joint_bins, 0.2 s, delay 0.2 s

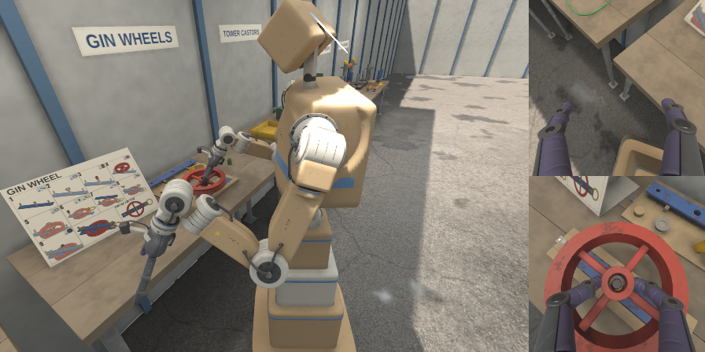R joints 11 5 -20 117 3 -94 102, 450 -191 98, 54 6 -84, 11 -99 0, 40, tips 0 -28 145, 0 29 146. L joints 19 17 -5 119 17 -107 100, 462 375 164, 51 19 -84, 34 -94 0, 126, tips 0 75 146, 0 -74 147. Torso joints 589. Base. Camera 120 779 678, 5 -86 -51, -100 -3 -4

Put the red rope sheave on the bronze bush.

125 129 127 124 129 135 129 51 128 128 128 128 128 128 128 128 128 128 128 128 128 255 128 128 128 128 128 128 128 128 128 128
